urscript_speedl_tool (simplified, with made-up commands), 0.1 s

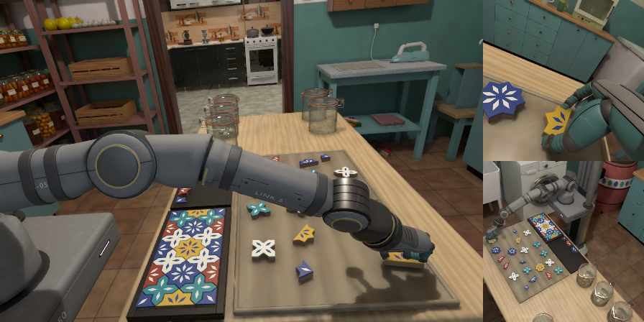R 265 414 393, 15 92 35, 97 -7 -25, 27, tips 12 12 105, 13 66 106, 6 37 58. Base. Camera 1223, -4 44 90, 100 8 0

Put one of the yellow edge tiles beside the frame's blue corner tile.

speedl(in_tool([0.042, -0.023, -0.076, 0.00, 0.00, 0.00]), a=5)
rq_move(216)
set_thumb([0.000, 0.000, 0.000])
set_index([0.000, 0.000, 0.000])
set_middle([0.000, 0.000, -0.012])
set_base([0.000, 0.000, 0.00])
